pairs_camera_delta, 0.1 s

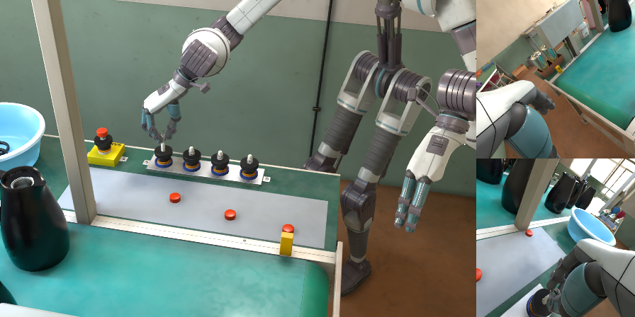R -220 -70 1563, -2 81 59, -97 12 -20, 8, tips 21 42 153, 34 69 154, 9 72 155. L 374 93 1138, -2 80 60, 51 -50 70, 119, tips 21 14 152, 30 -130 154, 6 -130 154. Base. Camera 992, 3 -80 -59

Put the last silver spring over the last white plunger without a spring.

R: position x=+0 y=+5 z=+3 grip=-8 thumb thumb_x=+0 thumb_y=+5 thumb_z=-1 index index_x=+0 index_y=-3 index_z=-1 middle middle_x=+1 middle_y=-4 middle_z=-1 | L: position x=+0 y=+0 z=+0 middle middle_x=+0 middle_y=+0 middle_z=+0 | base forward=+0 left=+0 turn_left=+0.0
